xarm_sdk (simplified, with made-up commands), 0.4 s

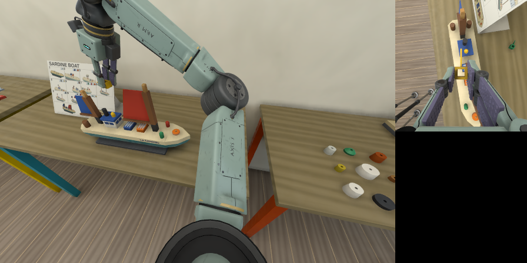R 615 409 1131, 7 41 -91, 99 -15 0, 21. Base. Head 12 44. Camera 236 17 1333, 70 15 -70, 21 -98 0
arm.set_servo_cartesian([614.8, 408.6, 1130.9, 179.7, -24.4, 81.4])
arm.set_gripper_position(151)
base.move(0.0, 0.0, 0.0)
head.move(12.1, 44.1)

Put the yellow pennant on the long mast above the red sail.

arm.set_servo_cartesian([643.7, 307.2, 1170.6, 179.6, -24.1, 88.8])
arm.set_gripper_position(9)
base.move(0.2, 0.1, 0.0)
